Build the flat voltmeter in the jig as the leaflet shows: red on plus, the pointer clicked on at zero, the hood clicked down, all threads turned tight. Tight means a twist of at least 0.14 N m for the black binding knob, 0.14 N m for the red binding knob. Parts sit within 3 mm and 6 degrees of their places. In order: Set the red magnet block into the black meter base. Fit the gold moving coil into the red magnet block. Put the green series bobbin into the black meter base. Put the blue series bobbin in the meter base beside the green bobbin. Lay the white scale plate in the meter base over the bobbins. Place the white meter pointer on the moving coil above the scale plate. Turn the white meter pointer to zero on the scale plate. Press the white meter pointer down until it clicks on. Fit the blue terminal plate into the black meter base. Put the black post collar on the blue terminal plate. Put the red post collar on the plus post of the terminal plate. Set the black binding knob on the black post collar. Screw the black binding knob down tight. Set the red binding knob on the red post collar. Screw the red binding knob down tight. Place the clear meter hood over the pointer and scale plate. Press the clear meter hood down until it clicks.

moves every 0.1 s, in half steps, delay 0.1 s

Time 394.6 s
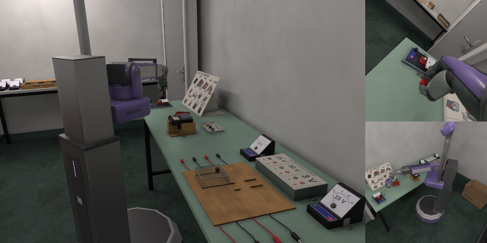C517 R457617794501600500475501597014t515533622i523561622m506562623r493528564l483531556e460564747

R445542577501422502500
R448548576502424504500
R452548574502426504500
R459544565499436503500
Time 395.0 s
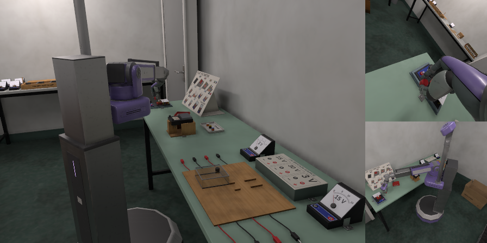C517 R446626810501600500429500570014t515533622i523561622m506562623r493528564l483531556e461573772

R467538554499448503500
R477526537501466502500
R486514522501478502500
R493506510
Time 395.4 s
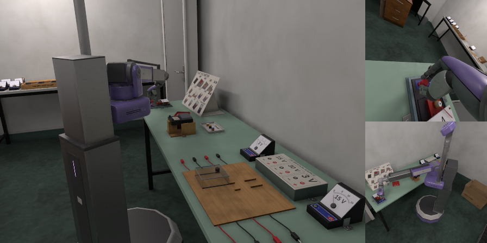C517 R439633820500600500410500543014t515533622i523561622m506562623r493528564l483531556e460579788

R499500503500496500500
hold
hold
hold
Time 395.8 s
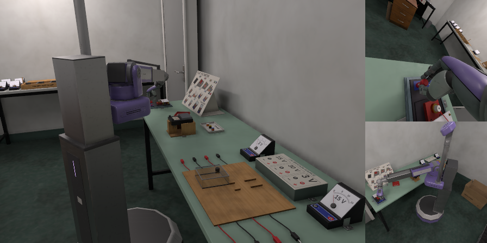C517 R439634821500600500408500540014t515533622i523561622m506562623r493528564l483531556e460579789

hold
hold
R500496496
hold
R500496496
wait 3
R501500497
R500504496
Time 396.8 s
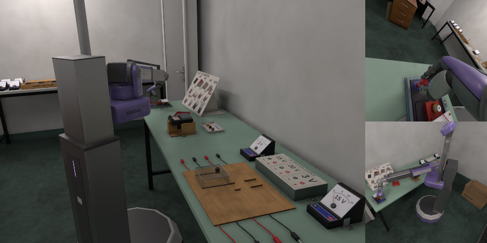C517 R439634821500600500408500540014t515533622i523561622m506562623r493528564l483531556e460579789

R500506496
R500506496
R499506498
R499504498
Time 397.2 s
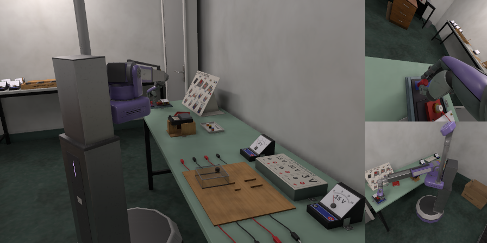C517 R439636820500600500408500540014t515533622i523561622m506562623r493528564l483531556e460581788

R499504498
R501504497
R501496497
hold
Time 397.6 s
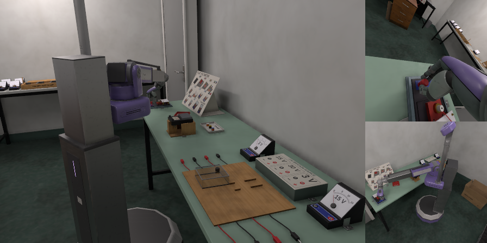C517 R439636821500600500408500540014t515533621i523561622m506562623r493528564l483531556e460581789

R499498498
hold
hold
Rt500510497i499495499m500495499
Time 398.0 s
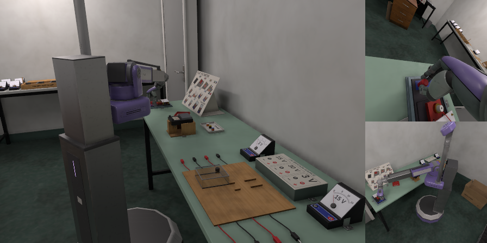C517 R439636821500600500408500540014t515532622i523561622m506562623r493528564l483531556e460581789

hold
R501496497
hold
R501494497t501508498i500497499m500495498
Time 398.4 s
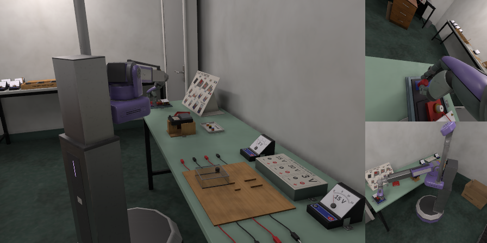C517 R439636821500600500408500540014t514532622i523560622m506562623r493528564l483531556e460580789

Rt501506498i500498499m500496498r499501499l500500501
R499494498
hold
Rt501507498
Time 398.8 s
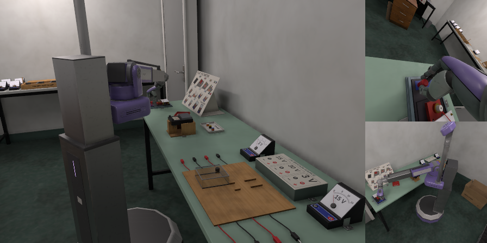C517 R439635821500600500408500540014t514532622i524560622m506562623r492529564l483531557e460580789

hold
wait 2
R500500496
hold
R500502496
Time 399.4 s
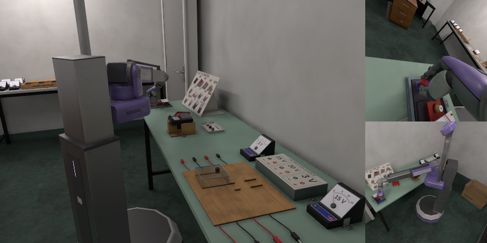C517 R439635820500600500408500540014t515532622i524560622m506562623r492529564l483531557e460580788

R501504497
R501504497
R501502497
R499502498
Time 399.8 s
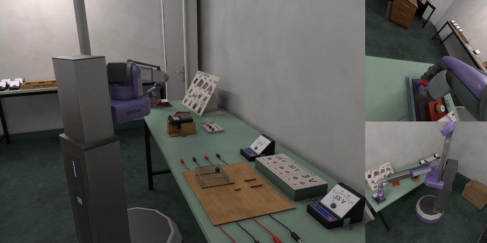C517 R439636820500600500408500540014t515532622i524560622m506562623r492529564l483531557e460581788

hold
R501498497t502509497i499497499
Rt502510497m499495499
Ri499496499
R499498498m500495498
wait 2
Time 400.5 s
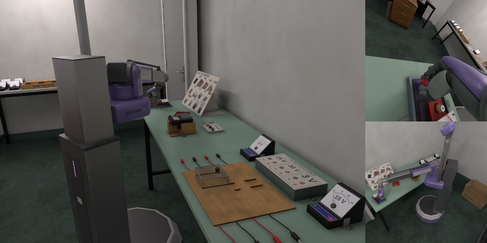C517 R439636820500600500408500540014t515532622i523560622m506562623r492529564l483531557e460581788

R502498499502508499500t501507498i500497499
R504498500502522499500
R504498498500550500500
R501498497500578500500
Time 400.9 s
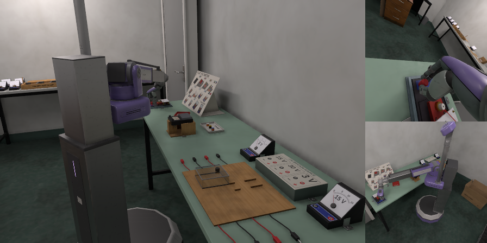C517 R439636821500600500416500555014t515532621i524560622m507562623r492529564l483531557e459581784

R500498496502596499500
R500498496502602499500t502509498i499496499m499494498
R498498496502602499500t502510497i499495499m499493498
R499498498502604499500t502510497i499494499
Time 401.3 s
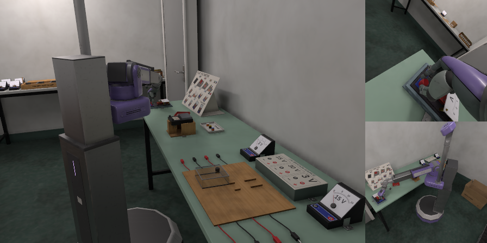C517 R439636820500600499471501596013t515533621i524561622m506563623r492529564l483531557e447581770

R499498498501602497500m500492497
R497498499501602497500
R497498499501602497500i498494498
R498498496501604497500
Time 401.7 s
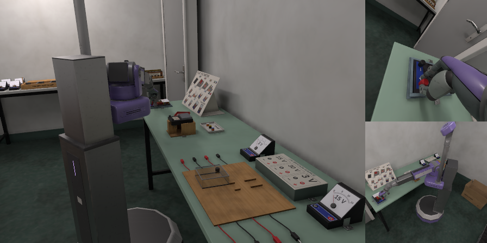C517 R439636821500600499542501591013t515534621i524561622m506562623r492529564l483531557e430580769

R499498498499604498500
R499498498499604498500
R499498498499602498500
R499498498499596498500t500507498i499494499m499494498
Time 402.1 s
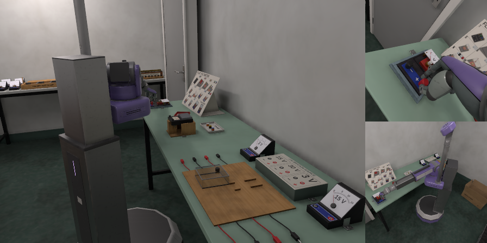C517 R439637821499600500592501540013t516534621i523561622m506562623r492529564l483531557e416581781

R498496496499570498500t500503499i500498499m500498499
R498496496497540499500t500499500i500500499m500501500r500499500
R500498496497510499500i500501500r500499500
R501498497497488499500t500499500r500500499
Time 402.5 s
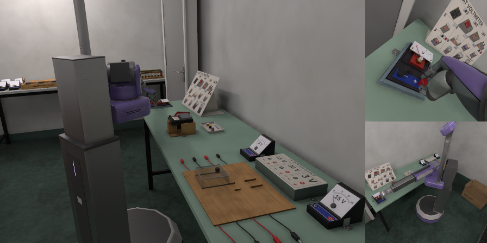C517 R439636821500600500600500508016t516532622i524563623m506564624r492528565l483531557e413581790

R500498496500456500500t500499500i500501500m500501500r500501500
R498498496500428500500t500497500i500504500m500503500
R500496496500430500500i500504499
R501496497500448500500i499502499r500500499
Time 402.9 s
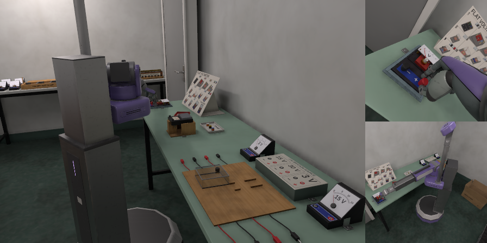C517 R438636820500600499589500546021t516530622i524566623m506566624r492529565l483531557e417581780

R502498499502462499500t500499500m500502500r500500502l500500502
R499498498503466501500t499499500r499501507l500499505
R501496497501466502500i500500501m500500499r499501506l500501509
R501496497500462500500t499499500l500500506
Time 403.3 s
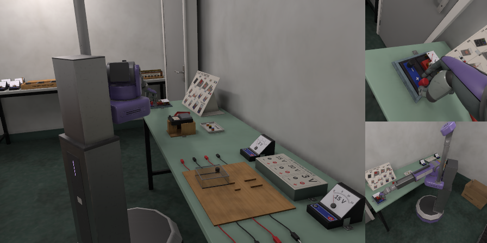C517 R438636820500600499574500567024t515529622i523567622m506568623r492530571l483531562e421581774

R501498497500440500500r500501503
R501500497501416502500r500501503l500501502
R503498497501402502500r500501503l500501503
R504498498501400502500r500501503
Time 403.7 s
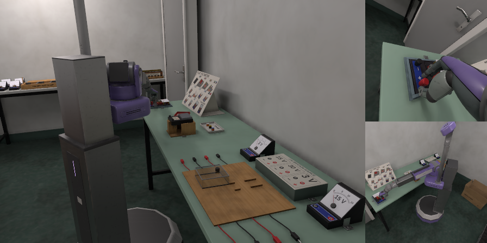C517 R438637820501600499530501595024t515528622i523567623m506567623r491531575l482531566e432581768

R504498498501398502500l500501502
R504498498501396502500r500500502l500501502
R502496499501396502500l500501504
R500496500502394504500i500498500l500500503
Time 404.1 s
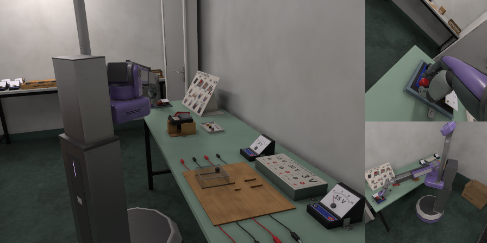C517 R439637820502600499459501591024t515528622i523567623m506567623r492531578l482532569e449581772

R500496500502398504500t500504500i500494499m500496500
R502496499499404503500i500494499
R502496499499428503500t500504500i500495499m500496500
R502496499499456503500t500499500m500496500
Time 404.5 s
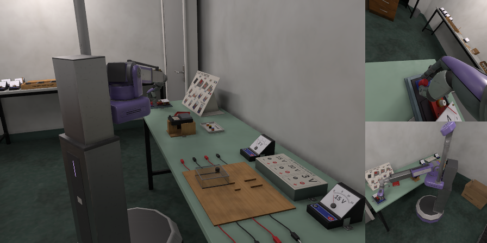C517 R439636821501600501412500548017t515531622i523562622m506563623r492531578l482532570e460581786

R501498497498488501500i500502500m500496500
R498498496498510501500m500495500
R498498496498542501500t500504499i500501500m500499499
R500498496500572500500t501509498i500497500m500497498r500499496l501500498
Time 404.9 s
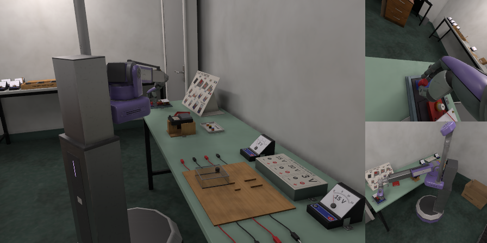C517 R439637821500600500415500552017t515530622i524564623m506561623r492531578l482532570e459581785

R500498496500594500500t501512496i499495499m500496497l502499496
R498496496500602500500i499495499m499494498r500499496
R497496497502604499500t502511497i499495499m499492497r500499496l502499496
R497496497502606499500r500499496l501499496
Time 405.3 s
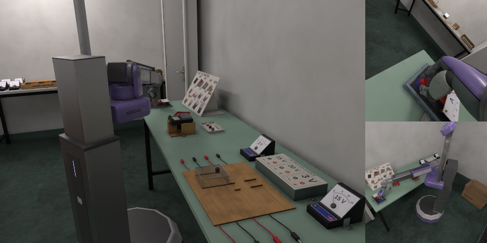C517 R439637820500600499467501594014t514533621i523562623m506561623r492530574l483531566e448581771

R497496497502604499500i499494499r500499496l501499496
R497496497502600499500r500499496l501499496
R497496497501602497500r500499496l501500497
R497498499501604497500t502511496r500499496
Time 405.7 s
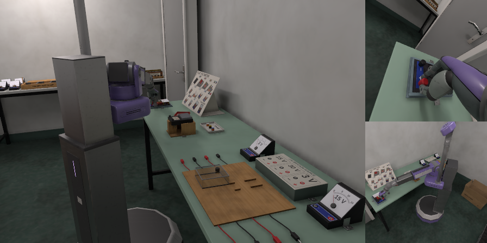C517 R439637820499600499538501592013t515534621i523562623m506561623r492529570l484530560e431581769

R497496499501606497500r500499496l500501498
R500496500501604497500
R500496500499604498500r500500496l500501498
R500496500499598498500t502510497i500495499m500494498
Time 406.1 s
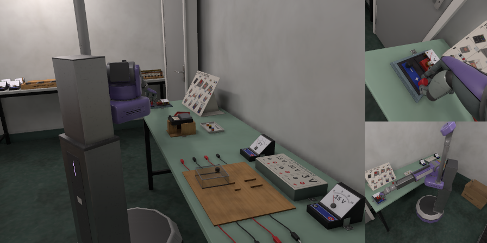C517 R439637820499600500590501543013t515533622i523562623m506561622r492528566l483531558e417581780

R500496500499576498500t501505499i500498500m500498499r500500499
R500496500499546498500t500501500i500501500m500501500r500500502l500500501
R499496498499520498500t500500499
R499496498499504498500t500500499i500501500m500501499
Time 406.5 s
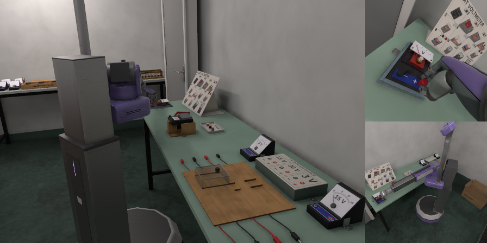C517 R439637821500600500600500507016t514532622i523563623m506563623r492528567l483531557e413581790

R499498498500496500500t501499499i500501500m500501499
R499498498500494500500t501498500i499502500m500502500
R501498497500492500500t501496500i499505500m500504500
R501496497500492500500t500497500i500504500
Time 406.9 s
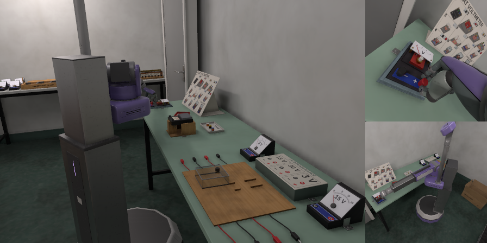C517 R438637821500600500599500511021t515530621i523565623m506565622r492528567l483531558e413581789

R501498497500468500500m500502500r500500503l500500504
R501498497500436500500t500500501r499501506l500500508
R501498497500410500500l500499506
R501496497501400502500l499500503
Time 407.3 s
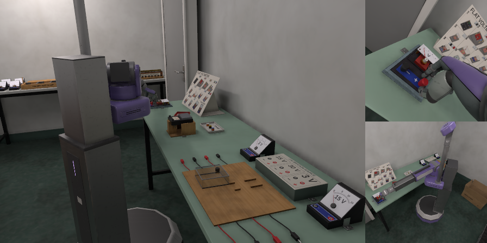C517 R439637821500600499588500548025t515528622i523568623m506567622r492529573l483531564e417581780

R501496497501396502500i500499500r500501503l500500504
R503496497503396501500l500501503
R503498497503396501500r500501503
R503498497503398501500r500501502l500501503
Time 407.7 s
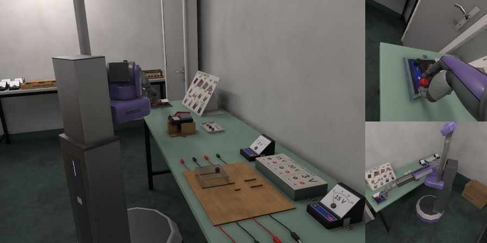C517 R438637820501600499533501594024t515528622i523567623m506567622r491530576l483531567e431581769

R504496498503398501500
R504496498501396502500r500501501
R502496499501394502500l500501502
R502496499502394504500t500501500i500499500m500501501
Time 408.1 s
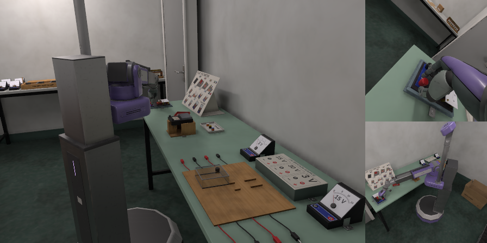C517 R439637820502600499462501592024t515528622i523567623m506567622r491531578l482532569e448581772

R502496499502398504500t500505500i500495500m500497501
R503496501501402502500t500506499i500494499m500496500
R500496500499422503500t500506500i500494500m500494500
R502496499499450503500t500502500i501500500m500494500
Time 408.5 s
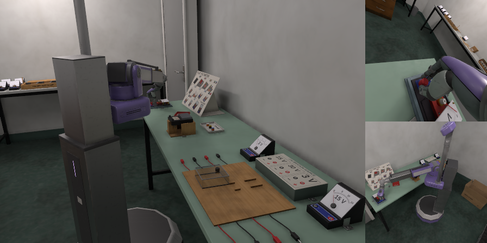C517 R439637821501600501413500550016t515532622i523563623m506563623r491532579l482532570e459581785

R501496497499476503500t500499500i500501500m500495500
Rt500504499i500498500m500498499
R501498497500498500500t500509496i499495499m500497497r500499496l500500498
Rt500509497i499496499m500497498l501499496
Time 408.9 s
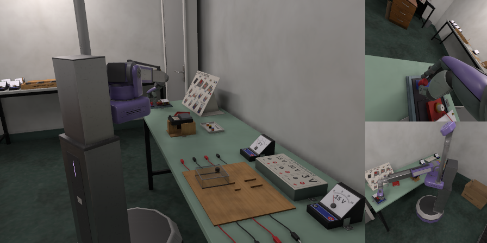C517 R439637820500600501408500540014t516533622i524563623m506562623r491531577l482532569e461581788

Rr500499496
R499496498500506500500t500508497i499496499m500495498r500499496l501499496
R499496498500514500500t500509497r500499496l501500496
R499496498500536500500r500499496l501500496
R501496497500566500500r500499496l501500496
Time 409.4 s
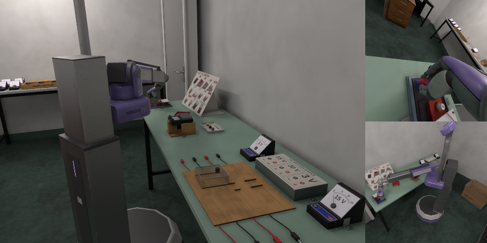C517 R439637820500600500412500547014t515534622i523563623m506562623r492530572l483531563e459581785

R500496496500588500500i500495499r500499496l501500496
R500496496502598499500t501511497m500494498r500499496
R498498496502604499500t502512496i499494499m500493497r500499496l500500497
R498498496502606499500r500500496
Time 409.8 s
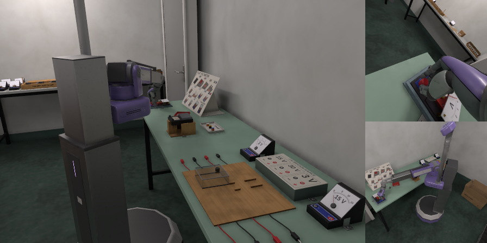C517 R439637820500600500455500589013t514534622i524562623m506562623r492529568l484531559e449581771

R497496499501604497500m499492497r500500496
R497496499501600497500
R497498499501602497500
R499498498501602497500
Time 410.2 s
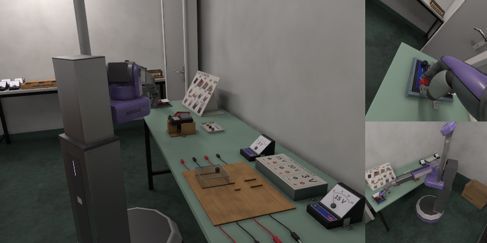C517 R439637820500600499526501597013t515534622i524562623m506562623r492528565l483531557e432581768

R499496498499606498500
R499498498499604498500
R500498500499604498500
R500496500498598496500
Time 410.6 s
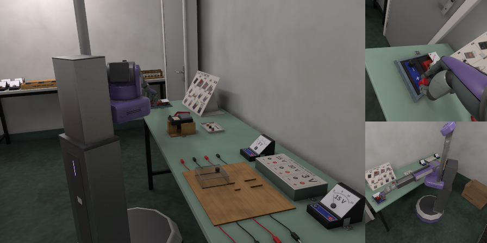C517 R439637820499600500584501554012t515534622i524562623m506561623r492528565l483531556e417581779

R499496498498582496500t501506498i499497499m500497499
R499496498499552498500t500501500i500501500m500501500r500500501
Rt500499500r500500501
R501496497498498501500m500501500r500500499
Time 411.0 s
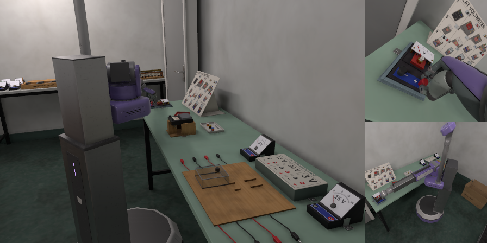C517 R439637821500600500600500508015t515533622i524563623m506563623r492528566l483531557e413581789

R501498497498470501500i500501500r500500499
R501498497500436500500t500499499m500501499
R500498496500412500500t500496499i500504500m500504499
R500496496500402500500t500495500m500505500
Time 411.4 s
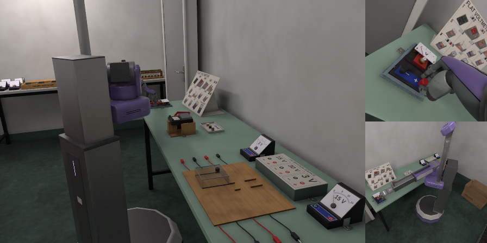C517 R439637820500600499593500537017t515532622i524564623m506564623r492528566l483531557e417581780

R501496497502396499500t500497500r500500501
R501496497503396501500m500501500r500500503l500500502
R503498497503396501500r499502506l499500508
R504498498503398501500t500500501r499502506l500499509
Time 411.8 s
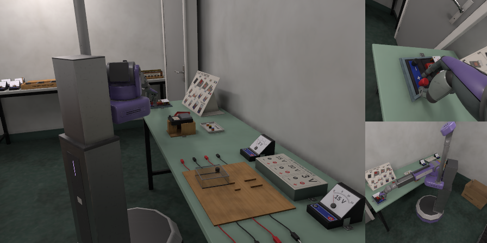C517 R438637820501600499544501590025t515528621i524568623m506568623r492528568l483531558e430581769

R504498498503400501500m501500500r500502506l499501509
R504496498501398502500r500501503l500501505
R504496498501396502500r500501503l500502504
R503496501501394502500r500501503
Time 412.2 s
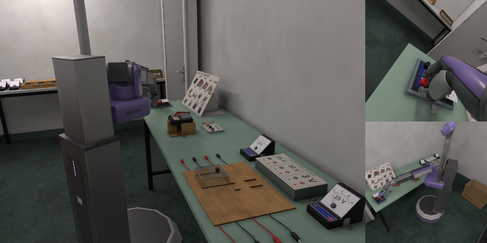C517 R439637820502600499475501597025t515528622i524568623m506568622r492531575l482531567e447581771

R501498502502396504500t500504500i500497500m500498501l500501503
R500498500500400504500t500506500i500495500m500496501
R502496499499416503500m500495500
R502496499499446503500t500505500i500495500m500494500
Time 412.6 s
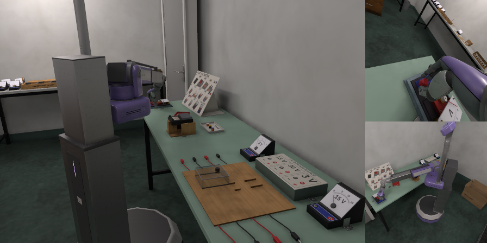C517 R439637820501600501418500557018t515532622i524564623m507565623r492532578l482532570e459581784

R502496499498474501500t500500499i500495499m500494499
R499496498500500500500i500495499m500499500
R499496498500528500500t500505498i499498500m500497499
R500496496500560500500t500512497i499498500m499496498r500499497l501500498
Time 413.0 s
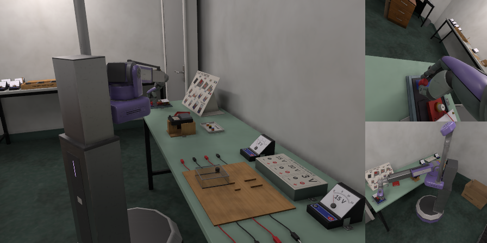C517 R439637821501600501411500545015t515531622i524561622m507562623r492532578l482532570e459581786

R500498496500586500500t501515495i499496499m499494497r500499496l501499496
R498498496500598500500t502512496r500499496l502499496
R499496498502602499500t502511496i499494499m500493497r500499496l501499496
R499496498502604499500t502512496m500492497r500499496l501499496
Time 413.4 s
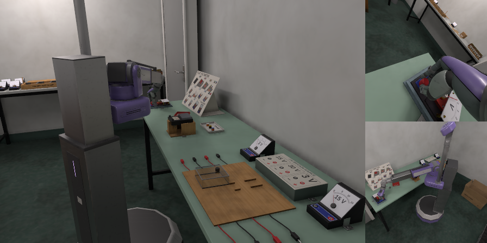C517 R439637820500600499452501588012t514534622i524561623m506562623r492531575l483531566e449581772

R498496496502604499500t502513495i498493498r500499496l501499496
R497496497502602499500r500499496l501500496
R497496499501602497500r500499496l501500497
R497496499501602497500r500499496l501500497
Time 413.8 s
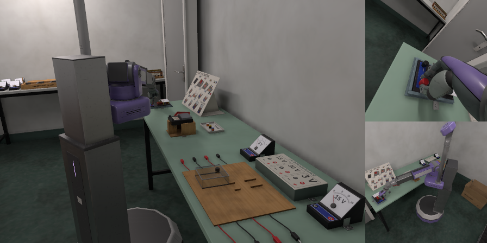C517 R439637820499600499523501597012t514535622i524561622m506562623r492529570l484530561e432581768

R497496499501604497500r500499496l500500498
R499496498499606498500
R500496500499604498500r500500496l500501499
R500496500499600498500
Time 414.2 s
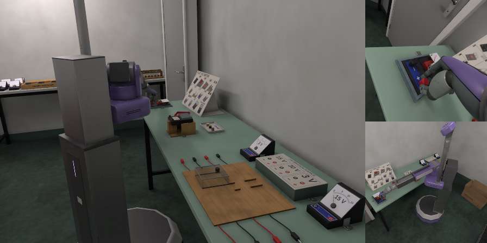C517 R439637820499600500582501557012t515535622i524561622m506562623r492528567l483530558e418581779

R499496498498586496500t501508498i499496499m500495498r500500499
R499496498497556497500t500501500i500499500m500499500r500500501l500499501
R499496498497526499500t500499500i500501500m500501500
R501496497500502500500m500501500r500500501
